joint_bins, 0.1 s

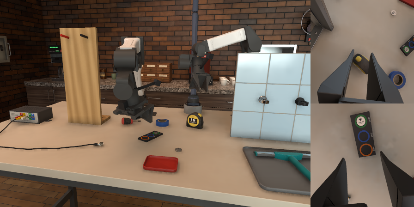R joints 5 40 64 89 81 38, 408 -213 86, -23 14 -96, 55 83 -1, 61. L joints 81 5 103 68 131 -92, 252 20 175, 65 6 -75, 13 -99 4, 29. Camera 1183 -95 333, -97 -10 -24, -10 99 0

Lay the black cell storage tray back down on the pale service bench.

done
